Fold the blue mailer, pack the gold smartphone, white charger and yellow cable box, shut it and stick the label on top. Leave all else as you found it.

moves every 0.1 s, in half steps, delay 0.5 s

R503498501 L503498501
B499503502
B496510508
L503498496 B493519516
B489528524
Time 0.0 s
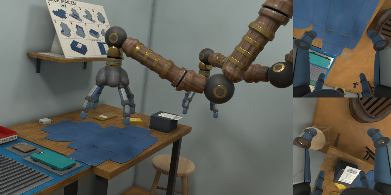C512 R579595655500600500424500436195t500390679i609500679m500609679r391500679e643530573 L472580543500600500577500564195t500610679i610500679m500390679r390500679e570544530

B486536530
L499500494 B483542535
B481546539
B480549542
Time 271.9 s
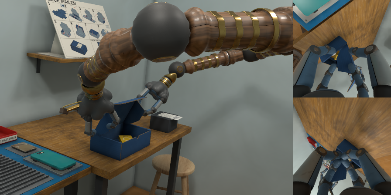C512 R499596613443574464564513424002t500488671i509499669m499509669r488499668e637513660 L462586536502574567403486519065t500542679i542500679m499457679r458500679e506498401

R449494495468518495500e453536465 L519472530469484490500
R447492496468518495500r501500500e451534461 L520474528467484491500
R448494493468518495500e447534459 L519474526467482491500
R449494492468518495500e448532456 L517474527467482491500e489476591
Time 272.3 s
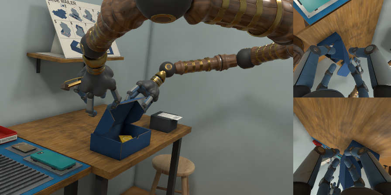C512 R488595616442569455557494418027t500476678i523500678m500523678r474500678e630523655 L462569535501580560402490516064t500542679i542500679m500458679r458500679e505478404

R449494492467518494500e447528454 L518474529467484491500e486502586
R448494493467518494500e442524450 L517478527467484491500e486514586
R447494491468518495500e441520448 L517478527467482491500e489512591
R448496490468516495500 L518480529469482490500e494506600
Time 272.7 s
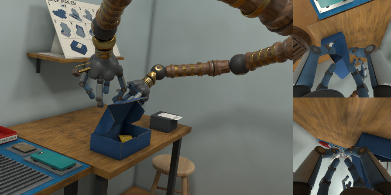C512 R475594615440559446545469416030t500475679i524500679m500525679r475500679e621530648 L466564541501592540400499504064t500542679i542500679m500458679r458500679e502458423

R445496485472516495500 L521484534472486491500e499506604
R439504470480512497500 L530494545478490494500e501510600
R438512459488508500500 L538504559485492497500e503520595
R450514460 L545516571e505528589
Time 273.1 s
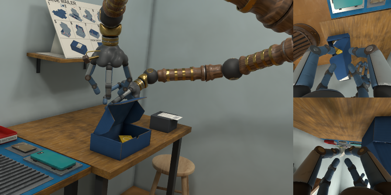C512 R463592613435547440532446422030t500475679i524500679m500525679r475500679e610536639 L469559546504599517401506489064t500542679i542500679m500458679r458500679e500454441

R466510469 L547524575e505532578
R487502482 L539518561e505528562
L527510540e504520544
L514504517
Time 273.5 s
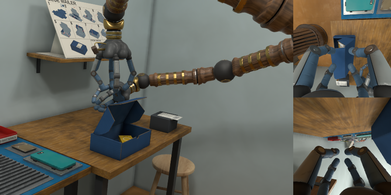C512 R450592610431537438522429433030t500475679i524500679m500525679r475500679e597538626 L474556553510599497403509476064t500542679i542500679m500458679r458500679e500454461

hold
hold
R504496495
hold
